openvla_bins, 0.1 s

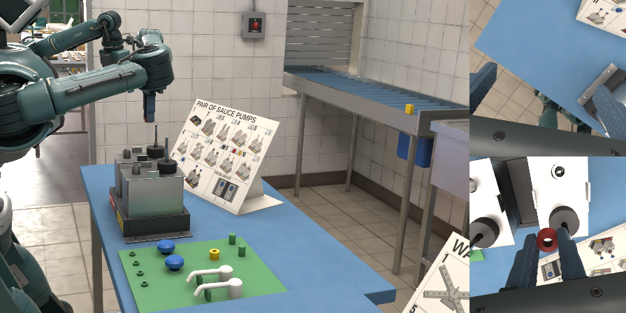R -240 -112 1562, -5 96 27, -41 -27 87, 22. L -375 -229 1824, 8 92 39, 71 22 -67, 107. Base. Camera 623, 4 -96 -28

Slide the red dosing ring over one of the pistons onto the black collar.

129 125 133 128 123 127 29 128 128 128 128 128 128 249 128 128 128
